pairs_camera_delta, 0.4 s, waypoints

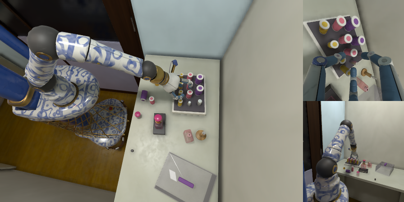R 161 -60 748, 71 23 67, 42 63 -66, 45, tips 0 -31 147, 26 15 147, -27 15 146. Base. Camera 831, -10 -36 -93

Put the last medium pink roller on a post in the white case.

position x=-154 y=+20 z=+31 rotation rx=+0.6 ry=+5.4 rz=+5.6 grip=+1 thumb thumb_x=+0 thumb_y=+1 thumb_z=+0 index index_x=+0 index_y=+0 index_z=+0 middle middle_x=+0 middle_y=+0 middle_z=+0 | base forward=+0 left=+0 turn_left=+0.0
